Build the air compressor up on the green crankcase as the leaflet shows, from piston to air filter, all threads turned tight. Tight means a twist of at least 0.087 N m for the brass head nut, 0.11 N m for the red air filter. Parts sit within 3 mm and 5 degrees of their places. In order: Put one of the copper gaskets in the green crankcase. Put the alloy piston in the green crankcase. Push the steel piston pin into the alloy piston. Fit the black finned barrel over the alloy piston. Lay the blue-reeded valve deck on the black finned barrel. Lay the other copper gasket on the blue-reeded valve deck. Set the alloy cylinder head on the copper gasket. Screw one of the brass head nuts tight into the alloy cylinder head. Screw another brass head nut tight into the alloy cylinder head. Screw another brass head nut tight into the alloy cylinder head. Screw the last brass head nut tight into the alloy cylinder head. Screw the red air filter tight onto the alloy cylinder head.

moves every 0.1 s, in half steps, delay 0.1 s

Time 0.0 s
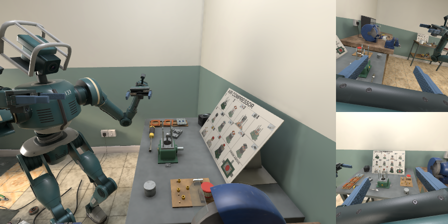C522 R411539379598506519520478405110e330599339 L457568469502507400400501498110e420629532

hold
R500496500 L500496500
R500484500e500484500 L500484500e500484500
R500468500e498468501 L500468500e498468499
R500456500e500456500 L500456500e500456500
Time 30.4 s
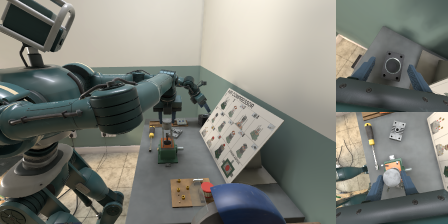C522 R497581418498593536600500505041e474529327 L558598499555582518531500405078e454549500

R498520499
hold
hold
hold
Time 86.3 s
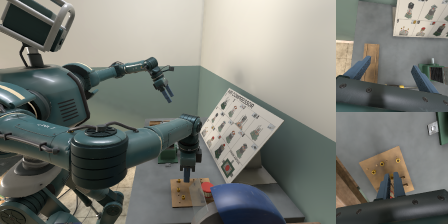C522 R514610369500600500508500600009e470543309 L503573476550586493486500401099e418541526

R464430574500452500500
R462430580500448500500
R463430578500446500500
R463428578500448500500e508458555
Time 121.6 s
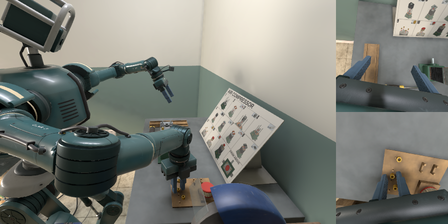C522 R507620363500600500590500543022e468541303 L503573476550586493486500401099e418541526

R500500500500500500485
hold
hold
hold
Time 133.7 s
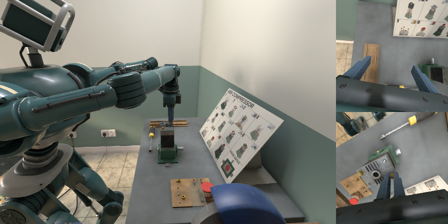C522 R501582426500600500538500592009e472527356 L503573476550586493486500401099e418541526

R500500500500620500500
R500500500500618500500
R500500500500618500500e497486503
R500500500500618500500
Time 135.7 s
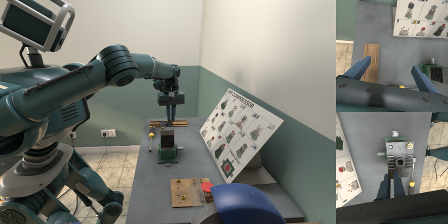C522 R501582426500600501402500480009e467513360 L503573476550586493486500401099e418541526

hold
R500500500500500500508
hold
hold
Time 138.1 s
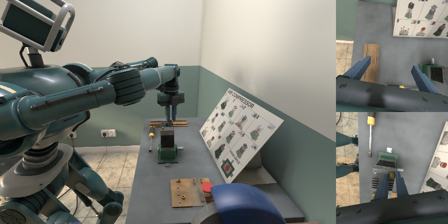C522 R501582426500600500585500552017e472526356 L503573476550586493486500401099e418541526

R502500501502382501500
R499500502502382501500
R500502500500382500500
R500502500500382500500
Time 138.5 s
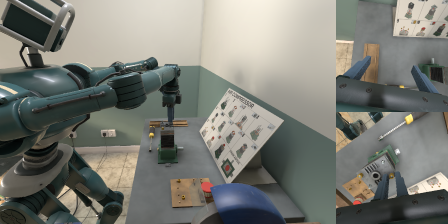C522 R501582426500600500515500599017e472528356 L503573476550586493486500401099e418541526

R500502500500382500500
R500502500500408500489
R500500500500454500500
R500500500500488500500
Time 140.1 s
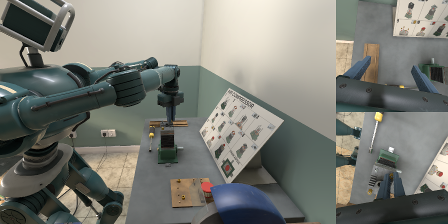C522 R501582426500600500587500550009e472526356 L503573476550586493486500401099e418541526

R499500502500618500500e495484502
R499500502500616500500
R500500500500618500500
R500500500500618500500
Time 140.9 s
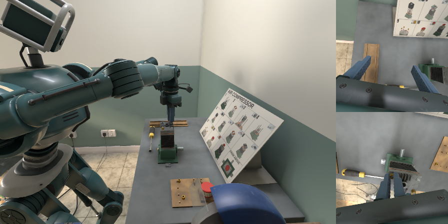C522 R501582426500600500523500403009e470520357 L503573476550586493486500401099e418541526

R500500500499616502500
R500500500498618499500
R500500500498618499500
R500500500500616500500
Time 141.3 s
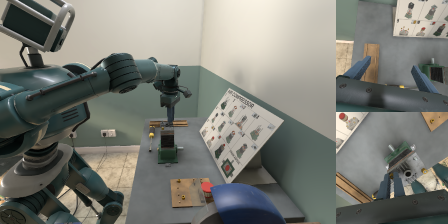C522 R501582426500600500441500420009e468516359 L503573476550586493486500401099e418541526

R500500500499618502500
R500500500499592502500
R500500500500548500500
hold
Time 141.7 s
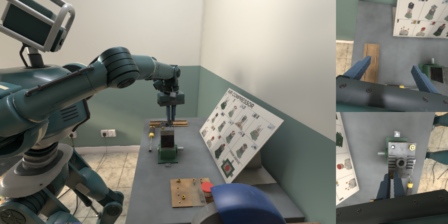C522 R501582426500600500403500476009e467514360 L503573476550586493486500401099e418541526

hold
hold
R500498500500500500510
R500498500500500500508
hold
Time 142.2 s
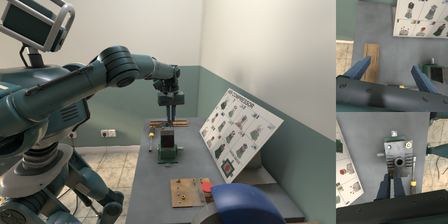C522 R501582426500600500402500482009e467514360 L503573476550586493486500401099e418541526

R500500500
R500500500500474500500
R500498500500426500500
R500498500500394500500
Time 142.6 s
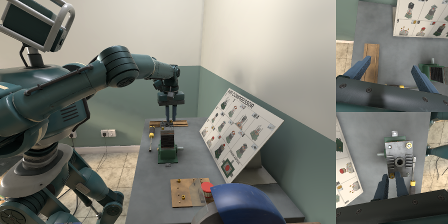C522 R501582426500600500405500468017e468515360 L503573476550586493486500401099e418541526

R500498500500382500500
R500500500500382500500
R502500501501382498500
R501500498501382498500
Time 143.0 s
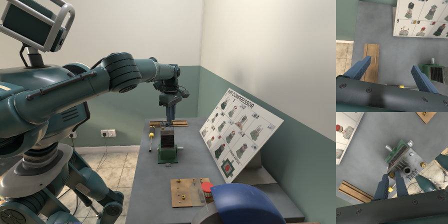C522 R501582426500600500452500412017e469518359 L503573476550586493486500401099e418541526

R500500500500382500500
R500500500500382500500e503510497
R500502500500382500500
R500500500500382500500
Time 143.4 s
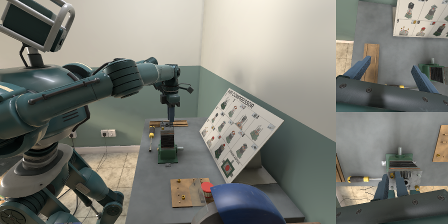C522 R501582426500600500547500412017e470521357 L503573476550586493486500401099e418541526

R500500500502382501500
R500500500502382501500
R500500500500382500500
R500500500500382500500
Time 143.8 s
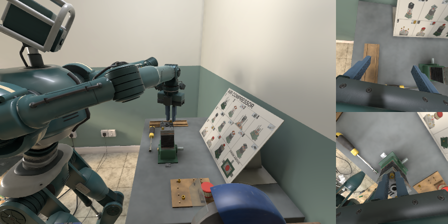C522 R501582426500600500595500468017e471524357 L503573476550586493486500401099e418541526

R500500500501380498500
R500500500501380498500
R500500500500382500500
R500502500500382500500
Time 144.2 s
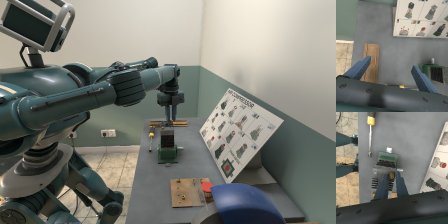C522 R501582426501600500585499553017e472526356 L503573476550586493486500401099e418541526

R500500500502382501500
R500500500500382500500
R500500500500382500500
R499502502500382500500e499502502
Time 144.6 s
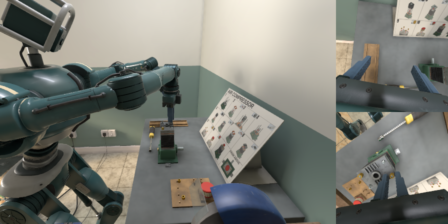C522 R501582426500600500503500600017e473529356 L503573476550586493486500401099e418541526

R500502500500382500500
R500502500500406500489
R500500500500454500500
R500500500500488500500
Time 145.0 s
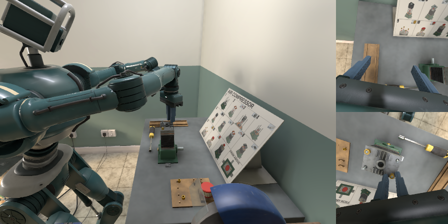C522 R501582426500600500439500579013e473530356 L503573476550586493486500401099e418541526

hold
R500500500500526500500
R500500500500574500500
R500500500500606500500
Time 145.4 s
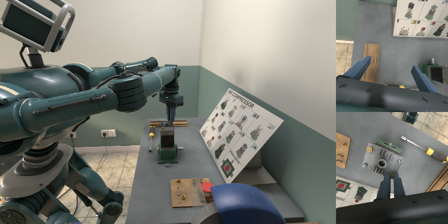C522 R501582426500600500446500584009e473529356 L503573476550586493486500401099e418541526

R500500500500618500500
R500500500500618500500
R500500500500618500500
R500500500499618502500
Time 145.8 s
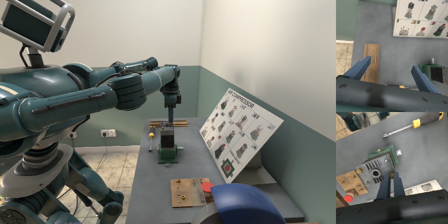C522 R501582426500600500518500598009e472528356 L503573476550586493486500401099e418541526

R500500500499618502500
R500500500500618500500e497484501
R500500500498618499500
R500500500498618499500
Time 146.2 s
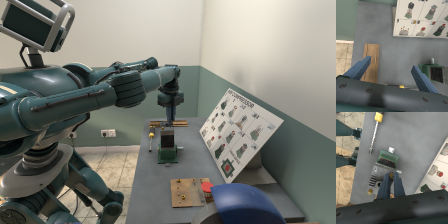C522 R501582426500600501587500550009e472526356 L503573476550586493486500401099e418541526

R500500500500620500500
R500500500500618500500
R500500500500618500500
R500500500500618500500
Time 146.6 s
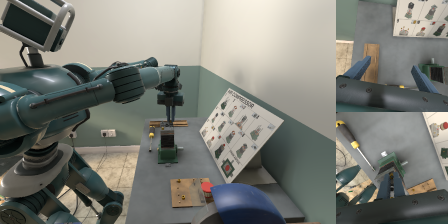C522 R501582426500600500589500455009e471523357 L503573476550586493486500401099e418541526

R500500500499618502500
R500500500499618502500e493482508
R500500500500618500500
R500500500498618499500
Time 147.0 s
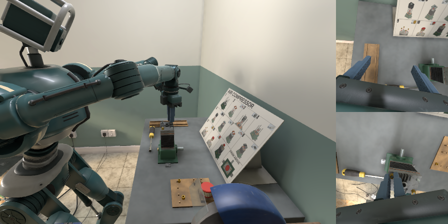C522 R501582426500600500534500406009e470521357 L503573476550586493486500401099e418541526

R500500500497616501500
R500500500500618500500
R500500500500620500500
R500500500500618500500
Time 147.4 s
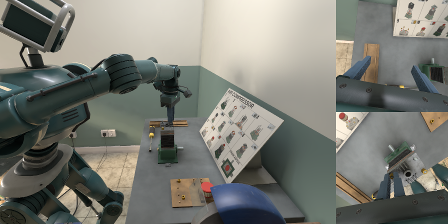C522 R501582426500600501440501420009e469517359 L503573476550586493486500401099e418541526

R500500500497616501500
R500500500497592501500
R500500500500546500500
hold
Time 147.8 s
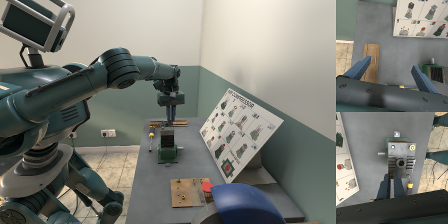C522 R501582426500600500402500480009e467514360 L503573476550586493486500401099e418541526

hold
R500498500500500500508
hold
hold
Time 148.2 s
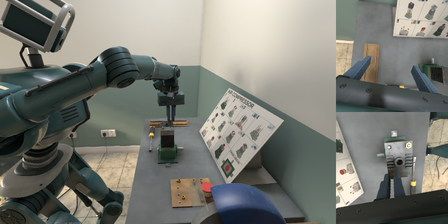C522 R501582426500600500402500482010e467514360 L503573476550586493486500401099e418541526

hold
R500502500500492500500
R500500500500450500500
R500498500500406500500
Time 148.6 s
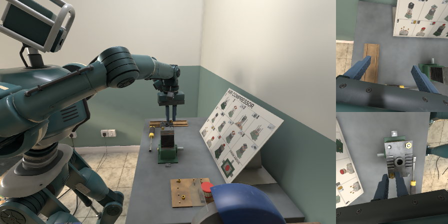C522 R501582426500600500402500480017e467514360 L503573476550586493486500401099e418541526

R500498500500388500500
R500500500500384500500
R500500500500382500500
R500500500501380498500
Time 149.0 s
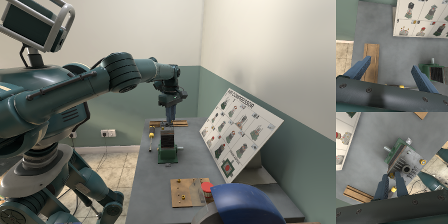C522 R501582426500600500452500412017e469519358 L503573476550586493486500401099e418541526

R500500500501380498500
R500500500500382500500e503508497
R500502500500384500500
R502500501502382501500
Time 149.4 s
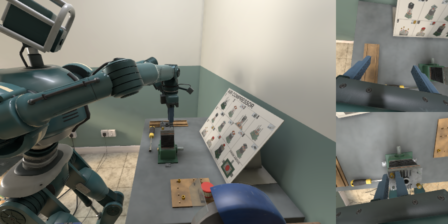C522 R501582426500600500537500407017e470521357 L503573476550586493486500401099e418541526

R500500500502382501500
R500500500500384500500
R500500500501382498500
R500500500500380500500
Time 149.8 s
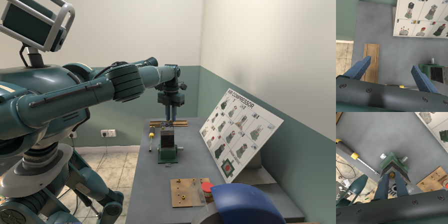C522 R501582426500600500595500469017e471524357 L503573476550586493486500401099e418541526

R501500498500382500500
R500500500500382500500
R500500500500384500500
R500502500500382500500
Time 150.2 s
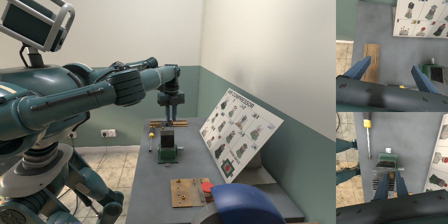C522 R501582426500600500585500552017e472527356 L503573476550586493486500401099e418541526

R499500502502380501500
R500500500502382501500
R500500500500382500500
R500500500500382500500
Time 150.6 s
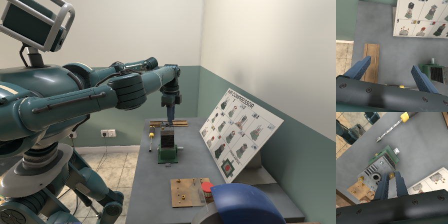C522 R501582426500600500514500599017e473529356 L503573476550586493486500401099e418541526

R500502500500382500500
R500502500500390500489
R500502500500432500500
R500502500500474500500
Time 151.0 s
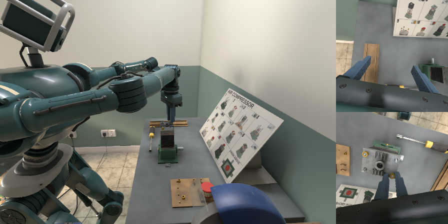C522 R501582426500600500444500583011e473530356 L503573476550586493486500401099e418541526

hold
R500502500500508500500
R500502500500550500500e498490499
R500502500500592500500
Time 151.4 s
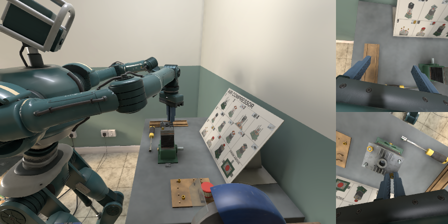C522 R501582426500600500436500577009e473531356 L503573476550586493486500401099e418541526

R500502500500614500500
R500502500500618500500
R500500500500620500500
R500500500500618500500
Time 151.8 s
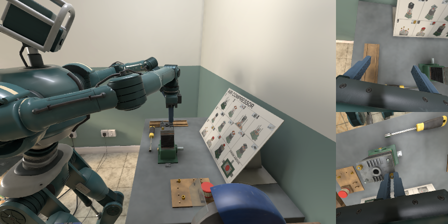C522 R501582426500600500507500600009e472528356 L503573476550586493486500401099e418541526

R500500500500618500500
R500500500499618502500
R500500500499618502500
R500500500500618500500
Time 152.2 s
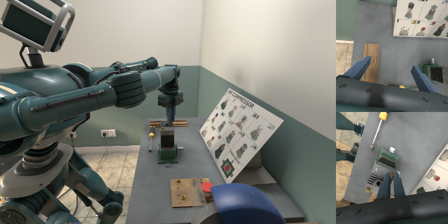C522 R501582426500600500581500559009e472527356 L503573476550586493486500401099e418541526

R500500500498616499500
R500500500498618499500e495482507
R500500500500618500500
R500500500500618500500
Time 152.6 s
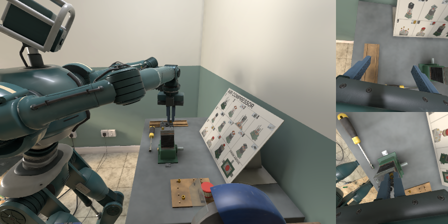C522 R501582426500600500594500465009e471523357 L503573476550586493486500401099e418541526

R500500500500618500500
R500500500500618500500
R500500500499618502500
R500500500499618502500
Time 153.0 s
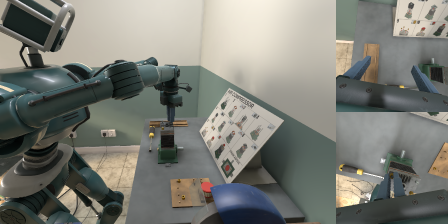C522 R501582426500600501544500410009e471522357 L503573476550586493486500401099e418541526

R500500500498618499500
R500500500498618499500e492480510
R500500500500620500504
R500500500500610500500
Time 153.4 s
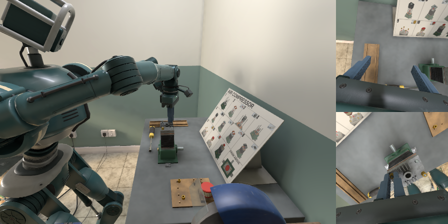C522 R501582426500600500450500413009e469517358 L503573476550586493486500401099e418541526

R500500500499570502500
R500500500499528502500
R500500500500506500504
hold
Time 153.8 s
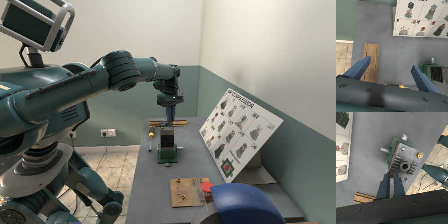C522 R501582426500600500419500441010e468517359 L503573476550586493486500401099e418541526

hold
hold
R500500500500500500510
R500500500500500500507
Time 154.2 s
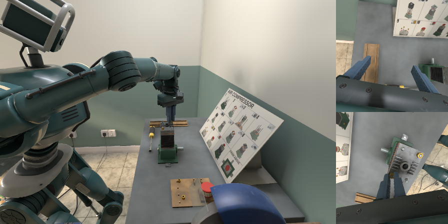C522 R501582426500600500419500442019e468516359 L503573476550586493486500401099e418541526

hold
hold
R501500498500482500500
R500500500500450500500
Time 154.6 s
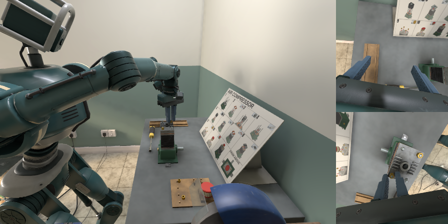C522 R501582426500600500420500440017e468516359 L503573476550586493486500401099e418541526

R500500500500446500490
R500500500500472500500
R500500500500492500500
hold
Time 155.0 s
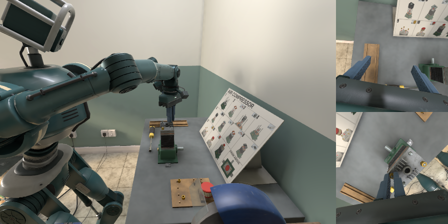C522 R501582426500600500439500420009e469518359 L503573476550586493486500401099e418541526

R500500500500508500497
R500500500500522500500
R500500500500532500500
R500500500500536500500
